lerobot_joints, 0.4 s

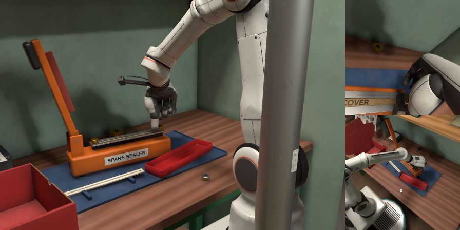R joints 6 6 118 -50 34 54, 621 -117 98, 2 -2 -100, 80 -60 3, 13, tips 25 42 155, 25 90 156, 9 61 105, -14 57 94, -30 55 85. Torso joints 459. Camera -309 541 507, 75 -59 -30, -62 -78 -1
{"j1.pos": 6.3, "j2.pos": 5.6, "j3.pos": 117.7, "j4.pos": -50.4, "j5.pos": 33.5, "j6.pos": 54.4, "grip.pos": 9, "thumb_x.pos": 24.9, "thumb_y.pos": 42.0, "thumb_z.pos": 155.0, "index_x.pos": 24.6, "index_y.pos": 90.2, "index_z.pos": 156.4, "middle_x.pos": 9.1, "middle_y.pos": 61.5, "middle_z.pos": 104.7, "ring_x.pos": -14.3, "ring_y.pos": 57.3, "ring_z.pos": 93.9, "little_x.pos": -30.4, "little_y.pos": 55.2, "little_z.pos": 84.7, "t1.pos": 459.5}

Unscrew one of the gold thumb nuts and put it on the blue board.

{"j1.pos": 8.4, "j2.pos": 2.6, "j3.pos": 121.2, "j4.pos": -49.9, "j5.pos": 31.4, "j6.pos": 53.7, "grip.pos": 8, "thumb_x.pos": 24.2, "thumb_y.pos": 43.2, "thumb_z.pos": 154.1, "index_x.pos": 24.6, "index_y.pos": 90.0, "index_z.pos": 156.7, "middle_x.pos": 9.1, "middle_y.pos": 61.5, "middle_z.pos": 104.9, "ring_x.pos": -14.3, "ring_y.pos": 57.2, "ring_z.pos": 93.5, "little_x.pos": -29.8, "little_y.pos": 55.2, "little_z.pos": 84.3, "t1.pos": 459.4}
